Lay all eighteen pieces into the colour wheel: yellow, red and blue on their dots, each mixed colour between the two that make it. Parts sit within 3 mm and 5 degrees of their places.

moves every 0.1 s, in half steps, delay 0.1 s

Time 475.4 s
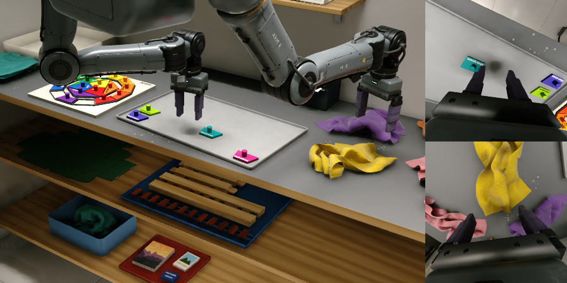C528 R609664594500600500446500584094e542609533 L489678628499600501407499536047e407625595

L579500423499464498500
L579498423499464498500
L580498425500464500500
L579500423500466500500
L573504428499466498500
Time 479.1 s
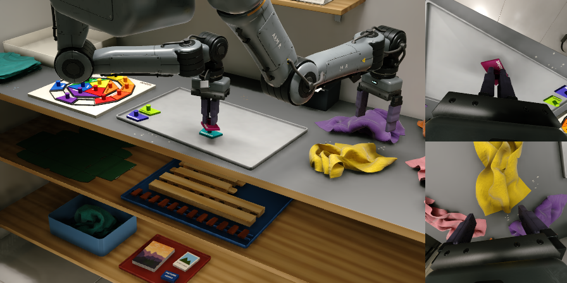C528 R609664594500600500446500584094e542609533 L498676620500600500410500543013e414626599

L437500553503538501500
L437500553503538501500
L437500553500538500500
L436500551500538500500
L436500549500538500500
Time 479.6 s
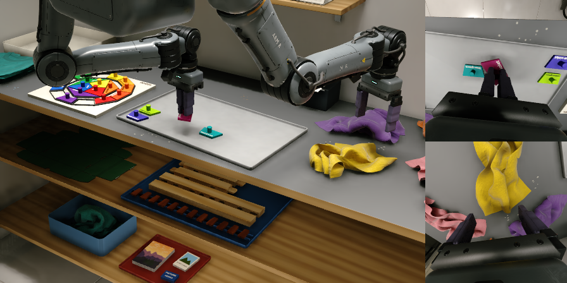C528 R609664594500600500446500584094e542609533 L480676634500600500431500572013e404624589

L434500550500538500500
L433502548501538502500
L432500546503540501500
L432498546502540499500
L430500545500538500500
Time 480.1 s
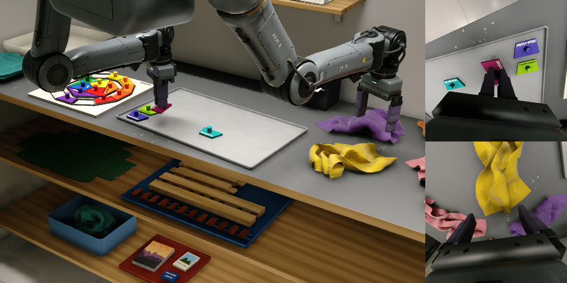C528 R609664594500600500446500584094e542609533 L464676646500600500459500591013e404624580

L431502543501538502500
L429500543501538502500
L428500541501538502500
L428500540500538500500
L428500540502540499500
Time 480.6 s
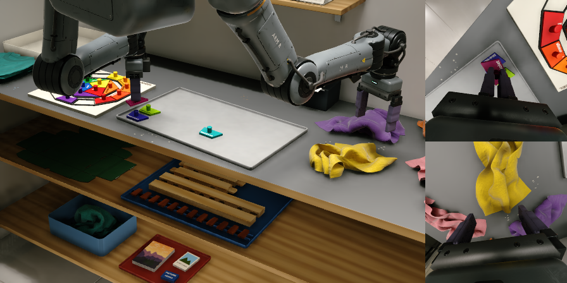C528 R609664594500600500446500584094e542609533 L442676659500600499497501600013e415624573

L427500538503540501500
L426500536501538502500
L423498535501538502500
L425498534500538500500
L425500532500538500500
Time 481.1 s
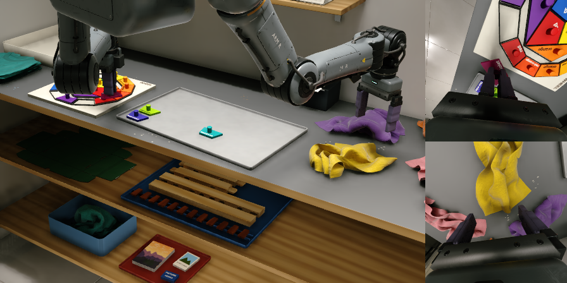C528 R609664594500600500446500584094e542609533 L423676668500600500531500595013e422625577

L426500530501538502500
L433502527501538502500
L442504523500534500500
L459508516500526500500
L473514508501518502500
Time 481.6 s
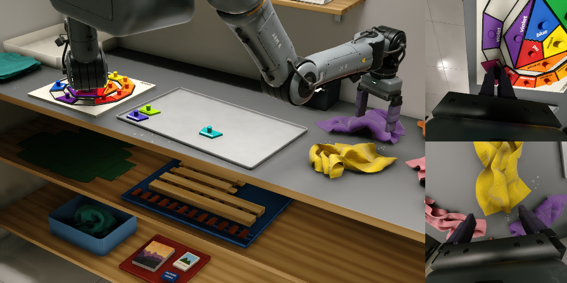C528 R609664594500600500446500584094e542609533 L405677675501600500561500579013e426626587

L486510503
L496504501500502500500
hold
hold
hold
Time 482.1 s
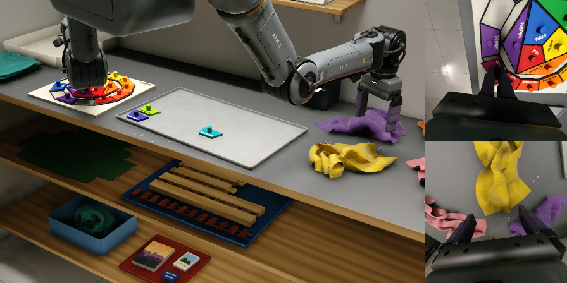C528 R609664594500600500446500584094e542609533 L402678676500600500565500576013e425626589

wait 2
L500516500
L501530497
L501530497
L500524500
L501516502
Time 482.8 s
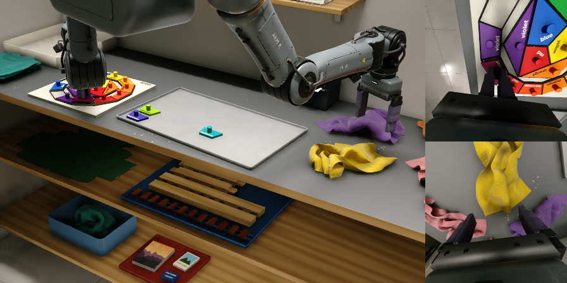C528 R609664594500600500446500584094e542609533 L403683676500600500565500576013e425626588

L500510500
hold
L500502500
hold
hold
L500500500500502500534
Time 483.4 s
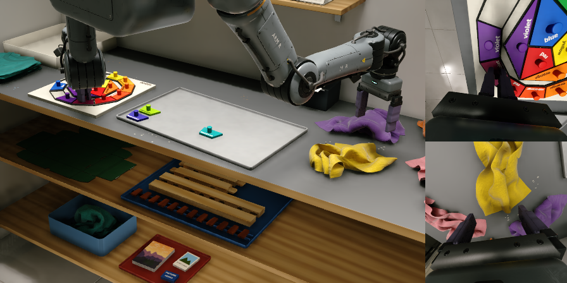C528 R609664594500600500446500584094e542609533 L402686676500600500565500576013e424626588

hold
hold
hold
hold
hold
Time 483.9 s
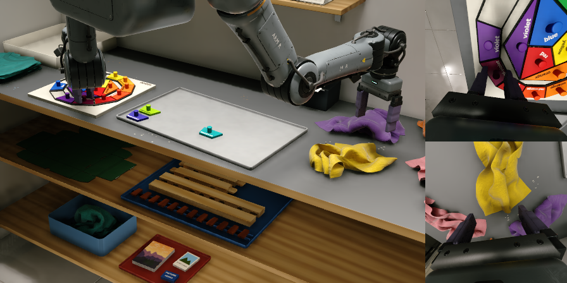C528 R609664594500600500446500584094e542609533 L402686676500600500566500575044e424626588

hold
hold
L500492500
L503478501500498500500
L513466501
L527462502500496500500
